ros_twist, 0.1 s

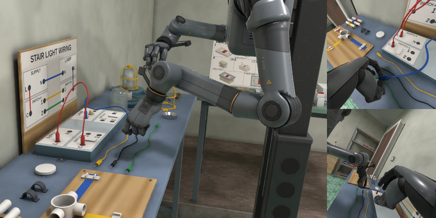R 372 -110 1103, 2 58 -81, 38 75 54, 27, tips 17 25 124, 25 69 125, 6 68 125, -13 40 67. L 387 126 939, 8 -54 -84, -49 -75 43, 0, tips 17 -41 106, 25 -62 107, 6 -45 63, -14 -42 56. Base. Camera 194 1232 1366, 10 -95 -30, -99 -12 6

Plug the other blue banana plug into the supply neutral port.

right_twist: {linear: {x: 0.000, y: 0.000, z: 0.000}, angular: {x: 0.00, y: 0.00, z: 0.00}}
right_gripper: {position: 0.026}
right_thumb: {thumb_x: 0.000, thumb_y: 0.000, thumb_z: 0.000}
right_index: {index_x: 0.000, index_y: 0.000, index_z: 0.000}
right_middle: {middle_x: 0.000, middle_y: 0.000, middle_z: 0.000}
right_ring: {ring_x: 0.000, ring_y: 0.000, ring_z: 0.000}
left_twist: {linear: {x: 0.003, y: -0.027, z: 0.035}, angular: {x: -0.39, y: -0.17, z: -0.58}}
left_gripper: {position: 0.001}
left_thumb: {thumb_x: 0.000, thumb_y: 0.000, thumb_z: 0.000}
left_index: {index_x: 0.000, index_y: 0.000, index_z: 0.000}
left_middle: {middle_x: 0.000, middle_y: 0.000, middle_z: 0.000}
left_ring: {ring_x: 0.000, ring_y: 0.000, ring_z: 0.000}
cmd_vel: {linear: {x: 0.000, y: 0.000}, angular: {z: 0.00}}
